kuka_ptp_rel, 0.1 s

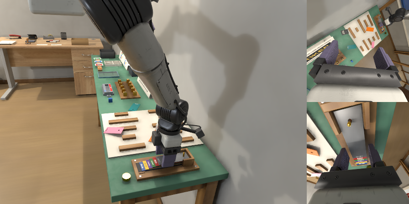R joints 43 71 -100 94 65 -41 -145, 299 -485 23, -5 0 -100, 0 -100 0, 52. L joints 39 33 -50 141 51 -83 -136, 362 35 372, 29 -61 -74, -67 -68 30, 94. Torso joints 529. Base. Camera 84 -975 465, 29 86 -42, 95 -29 6

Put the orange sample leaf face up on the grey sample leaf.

R: PTP_REL {A1 0.28, A2 0.41, A3 0.19, A4 0.77, A5 -0.08, A6 -0.79, A7 0.93}
